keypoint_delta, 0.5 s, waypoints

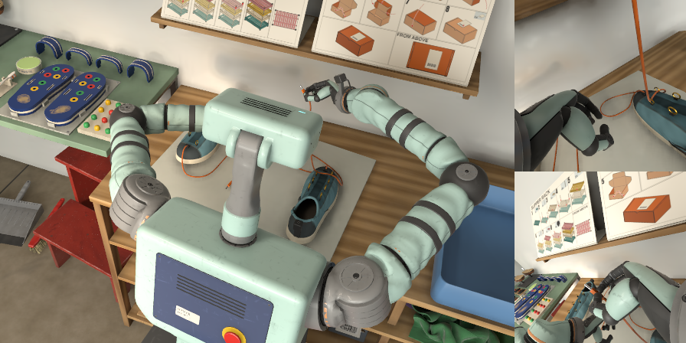R 157 765 1075, -90 41 18, 25 13 96, 0, tips 15 32 90, 16 46 92, 5 38 53. L 112 990 1104, 34 93 -15, -40 0 -92, 6, tips 15 -26 90, 15 -53 92, 5 -36 62. Base. Camera 1123, 4 70 72, 100 -5 0

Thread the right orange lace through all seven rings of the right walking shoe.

R554410468487459503486455504t502515491i504485488m500500500 L500500500499500496502500504t500500500i500500500 B500500500
